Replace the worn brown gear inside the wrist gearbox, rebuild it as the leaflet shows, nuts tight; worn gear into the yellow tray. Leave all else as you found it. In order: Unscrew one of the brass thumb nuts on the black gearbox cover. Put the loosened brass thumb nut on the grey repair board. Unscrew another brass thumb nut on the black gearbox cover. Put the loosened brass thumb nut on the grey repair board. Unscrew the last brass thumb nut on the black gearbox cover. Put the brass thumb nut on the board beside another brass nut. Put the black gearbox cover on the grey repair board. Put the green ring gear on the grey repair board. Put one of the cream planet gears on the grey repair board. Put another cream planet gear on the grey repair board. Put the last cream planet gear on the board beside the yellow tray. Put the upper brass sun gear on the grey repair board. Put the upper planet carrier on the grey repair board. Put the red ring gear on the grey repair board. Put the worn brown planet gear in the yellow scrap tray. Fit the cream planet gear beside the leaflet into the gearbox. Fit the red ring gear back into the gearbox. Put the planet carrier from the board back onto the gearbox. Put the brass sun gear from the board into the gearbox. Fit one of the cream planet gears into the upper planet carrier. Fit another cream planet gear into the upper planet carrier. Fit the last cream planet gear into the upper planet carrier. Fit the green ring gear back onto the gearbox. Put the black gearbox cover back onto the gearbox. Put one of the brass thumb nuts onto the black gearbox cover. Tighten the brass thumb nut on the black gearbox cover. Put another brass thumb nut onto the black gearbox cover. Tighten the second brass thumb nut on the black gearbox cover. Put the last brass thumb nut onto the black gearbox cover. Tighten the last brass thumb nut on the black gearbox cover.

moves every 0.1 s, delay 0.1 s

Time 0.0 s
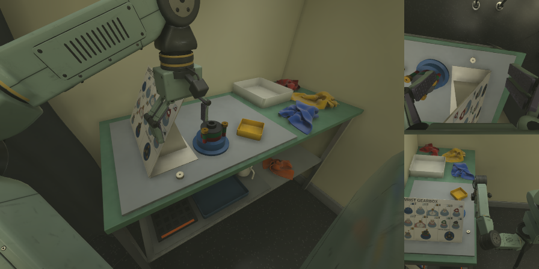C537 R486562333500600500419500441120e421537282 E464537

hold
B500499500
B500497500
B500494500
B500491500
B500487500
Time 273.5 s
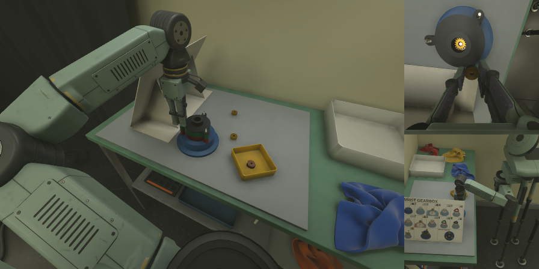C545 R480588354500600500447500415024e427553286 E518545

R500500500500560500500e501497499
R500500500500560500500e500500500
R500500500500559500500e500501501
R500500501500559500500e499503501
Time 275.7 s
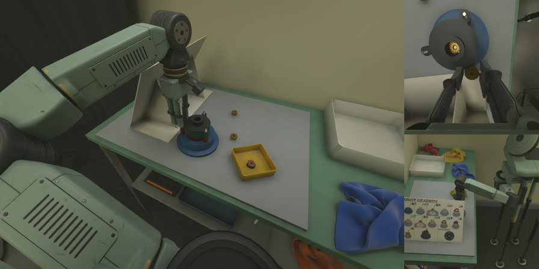C545 R480588354500600500465500406031e428548284 E518545

R500500500500441500500e500501500
R500500500500441500500e500501500
R500500500500444500490e500501501
R500500500500463500500
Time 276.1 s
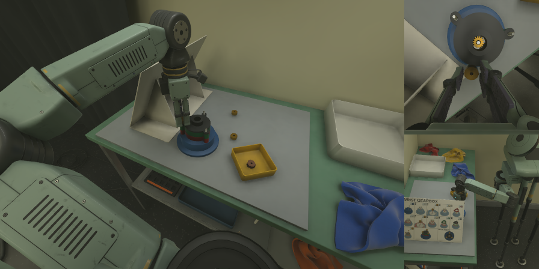C545 R480588354500600500541500409031e428548284 E518545

R500500500500487500500
R500500499500519500500
R500500499500545500500
R500500499500557500500e497515508
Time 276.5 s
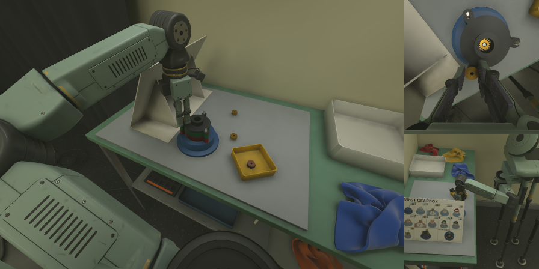C545 R480588354500600500532500405025e427551285 E518545

R500500499500560500500e499507504
R500500499500561500500e501498500
R500500500500560500500e500502501
R500500500500560501500e500501501
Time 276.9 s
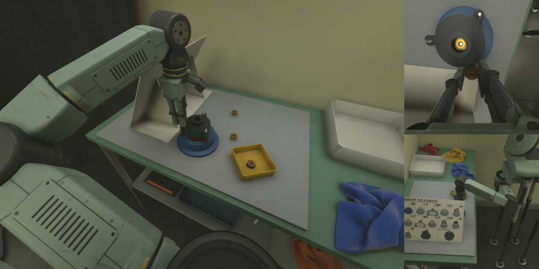C545 R480588354500600500447500415025e427553286 E518545

R500500500500560500500e500503502
R500500500500559500500e500498499
R500500500500559500500e500501501
R500500500501560500500e500500500
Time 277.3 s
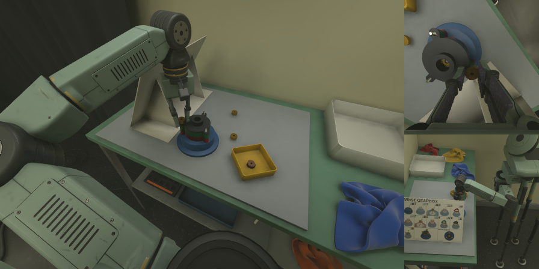C545 R480588354500600500401500489025e427553287 E518545

R500500500501555500510e499504501
R500500501500537500506
R500500501500513500500
R500500500500481500500
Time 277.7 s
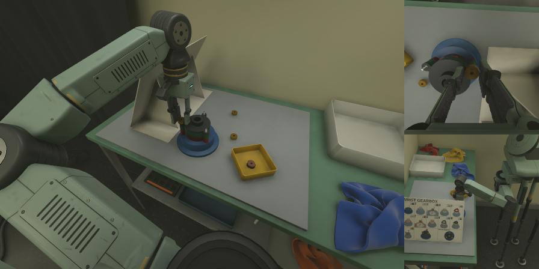C545 R480588354500600500409500542031e427555288 E518545

R500500499500454500500
R500500500500442500500e504477488
R500500500500442500500e502487493
R499500500500441500500e501495497
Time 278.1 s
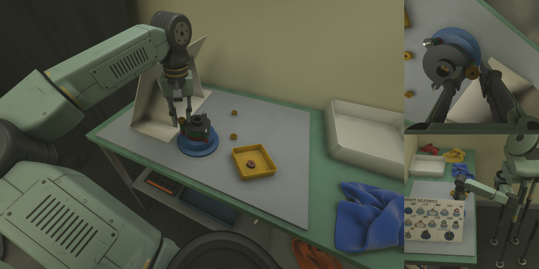C545 R480588354500600500403500477031e428549285 E518545

R500500500500441500500e500501500
R500500500500440500500e500501500
R500500500500442500500e500499499
R500500500500441500500e499501500
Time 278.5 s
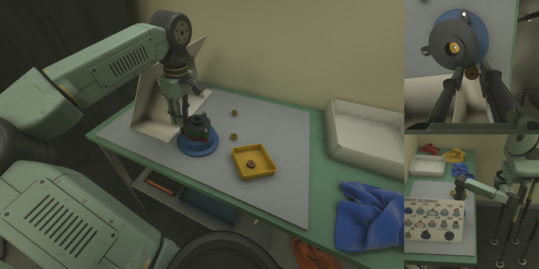C545 R480588354500600500465500406031e428548284 E518545

R500500500500441500500e500499499
R500500500500440500500e499502500
R500500500500444500490
R500500500500463500500
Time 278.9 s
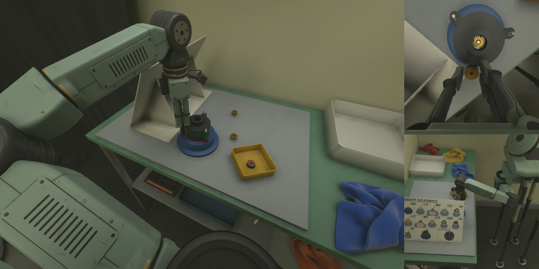C545 R480588354500600500540500408031e428548284 E518545

R500500500500482500500
hold
hold
R501500499500500500500
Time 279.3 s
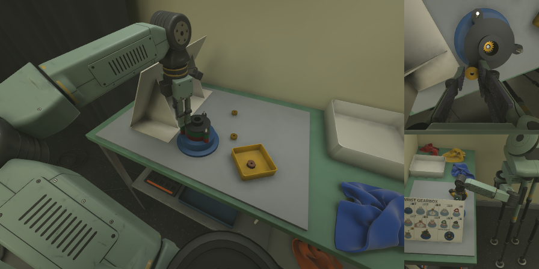C545 R480588355500600500562500422025e429545283 E518545

hold
hold
hold
R501499499500525500500
R501499499500550500500
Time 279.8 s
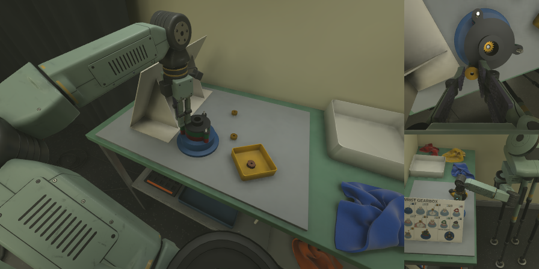C545 R480588355500600500560500420025e429545283 E518545

R501499499500561500500
R500499499500560500500e498511505
R500499499500560500500e499506503
R500499499500560500500e500500501
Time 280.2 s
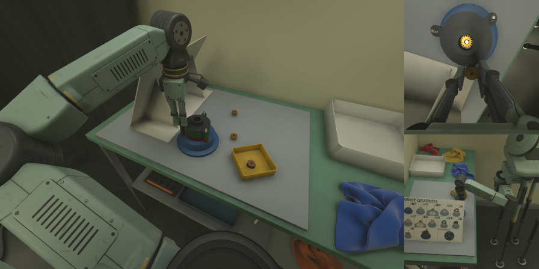C545 R480588354500600500466500406025e427553286 E518545

R500499500500559500500e501496499
R500499500500559500500e501499500
R500499500500560500500e501498500
R500499500500560500500e500502502
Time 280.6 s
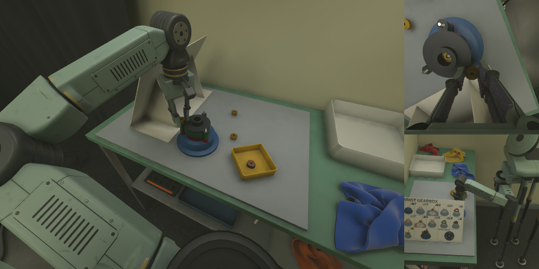C545 R480588354500600500406500467025e427552286 E518545

R500500500500559500500
R500499500500556500510e500505503
R500499500500538500506e501495498
R500500500500514500500
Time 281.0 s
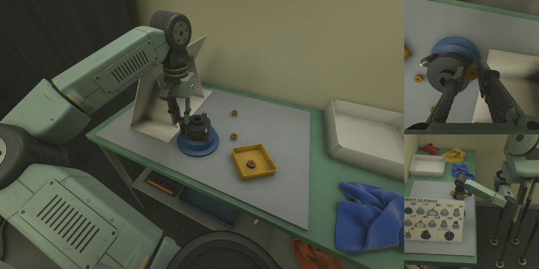C545 R480588354500600500407500536027e427555287 E518545

R500501500500482500500
R500500500500454500500
R500499500500442500500
R500500500500441500500e502489494
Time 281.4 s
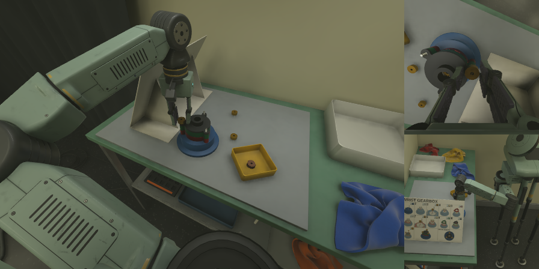C545 R480588354500600500401500488031e428549284 E518545

R499500500500442500500e500497498
R500500500500440500500e500499499
R500500500500440500500e500501500
R500500500500440500500e500499499
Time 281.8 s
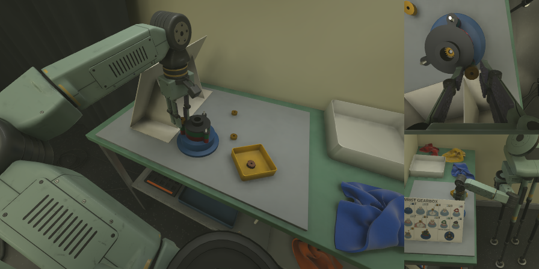C545 R480588354500600500445500416031e428548284 E518545

R500500501500440500500e500501501
R500500500500442500500e500500500
R500500500500440500500e500500500
R500500500500444500490e500499499
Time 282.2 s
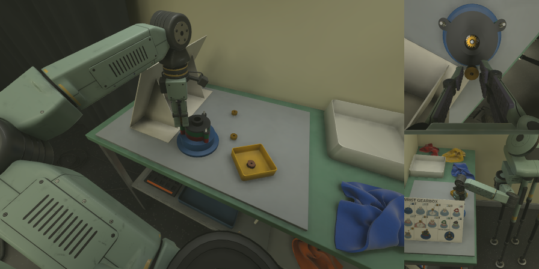C545 R480588354500600500530500405031e428547284 E518545

R500500500500462500500
R500500500500486500500
R500500499500519500500
R500500499500546500500
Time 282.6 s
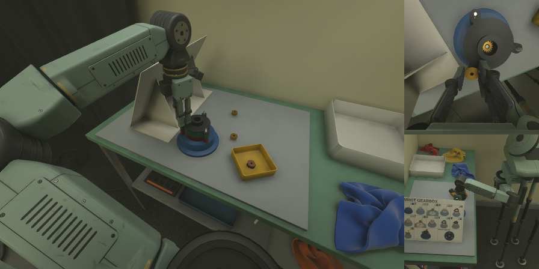C545 R480588355500600500550500413025e428548284 E518545

R501500500500557500500e497517509
R501500499500560500500e498509504
R501500499500560500500e499504502
R500500499500560500500e500503502
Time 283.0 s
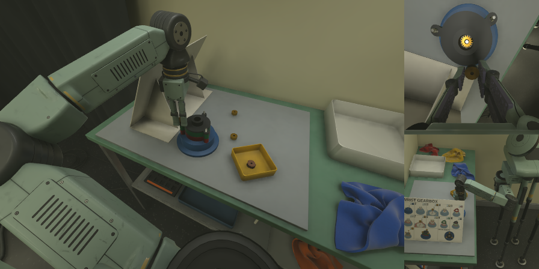C545 R480588354500600500467500406025e427553286 E518545

R500500499500560500500e500499499
R500500499500560500500e500500500
R500500500500560500500e500497498
R500500500500561500500
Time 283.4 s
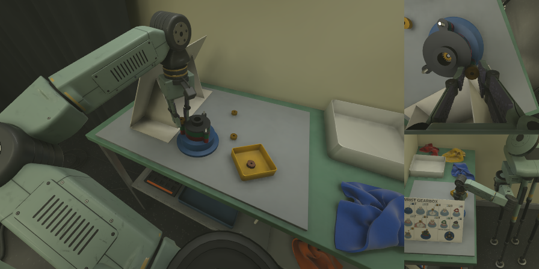C545 R480588354500600500405500467025e427553286 E518545

R500500500500558500500e500503502
R500500500500555500510e500500500
R500500500500537500506
R500500500500517500500
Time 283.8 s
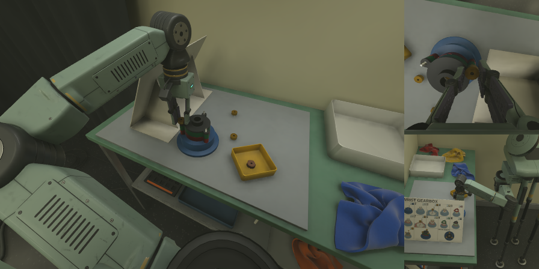C545 R480588354500600500408500540029e427554287 E518545

hold
hold
R500500500500500500500
hold
hold
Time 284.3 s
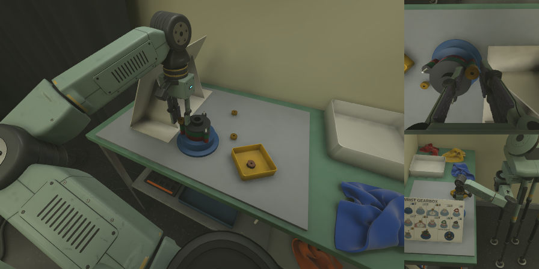C545 R480588354500600500411500545031e427555287 E518545

hold
R500500500500475500500
R500500500500451500500
R500499500500441500500e505476489
R500500500500441500500e503487494
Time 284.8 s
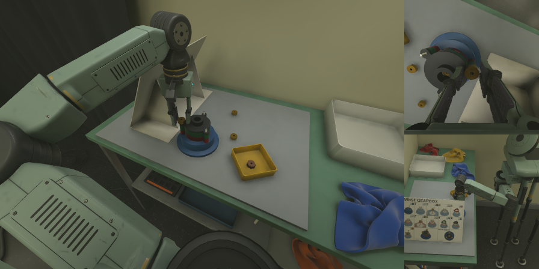C545 R480588354500600500401500489031e428549284 E518545

R499500500500441500500e501494497
R500500500500441500500e499501500
R500500500500441500500e500501500
R500500500500442500500e500500499
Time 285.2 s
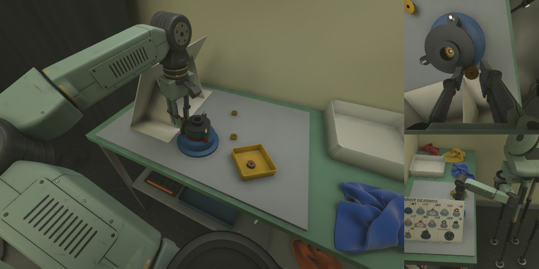C545 R480588354500600500445500417031e428548284 E518545

R500500500500440500500e499501499
R500500500500441500500e500498499
R500500500500440500500e500502501
R500500500500444500490
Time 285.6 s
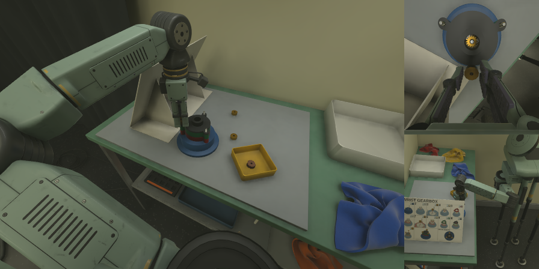C545 R480588354500600500531500405031e428548284 E518545

R500500500500463500500e500498499
R500499500500487500500
R501500500500519500500
R501500499500545500500
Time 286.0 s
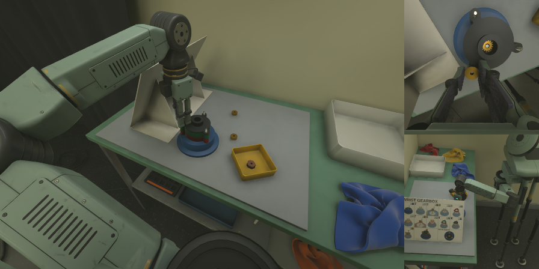C545 R480588354500600500550500413025e428549284 E518545

R501500500500558500500e496519508
R501500499500560500500e499505502
R500500499500561500500e499504501
R500500499500561500500e500500500
